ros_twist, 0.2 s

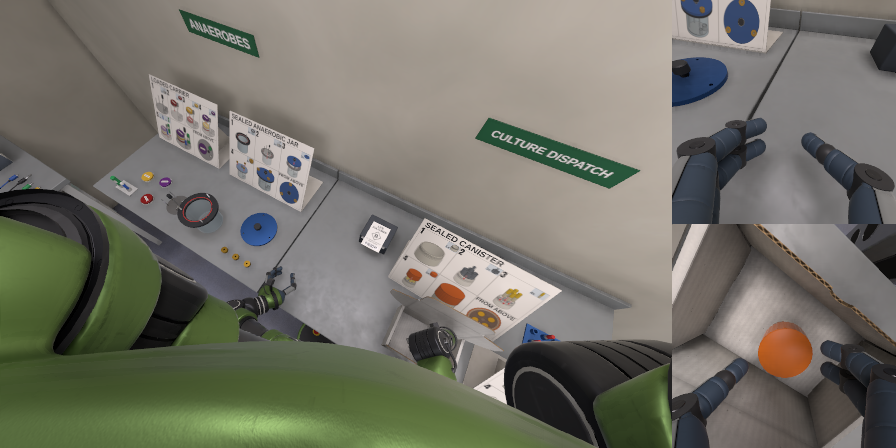R 162 -273 903, 0 1 -100, -38 93 1, 71, tips 0 -44 145, 12 44 146, -12 43 146. L 300 246 868, 86 -10 -51, -14 -99 -4, 34, tips 0 26 145, 12 -25 147, -12 -25 147. Base. Camera 92 11 1789, 44 8 -89, 18 -98 0

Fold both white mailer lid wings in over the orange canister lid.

right_twist: {linear: {x: 0.000, y: 0.004, z: 0.072}, angular: {x: 0.00, y: 0.00, z: 0.00}}
right_gripper: {position: 0.071}
right_thumb: {thumb_x: 0.000, thumb_y: 0.000, thumb_z: 0.000}
right_index: {index_x: 0.000, index_y: 0.000, index_z: 0.000}
right_middle: {middle_x: 0.000, middle_y: 0.000, middle_z: 0.000}
left_twist: {linear: {x: 0.000, y: 0.000, z: 0.000}, angular: {x: 0.00, y: 0.00, z: 0.00}}
left_gripper: {position: 0.034}
left_thumb: {thumb_x: 0.000, thumb_y: 0.000, thumb_z: 0.000}
left_index: {index_x: 0.000, index_y: 0.000, index_z: 0.000}
left_middle: {middle_x: 0.000, middle_y: 0.000, middle_z: 0.000}
cmd_vel: {linear: {x: 0.000, y: 0.000}, angular: {z: 0.00}}
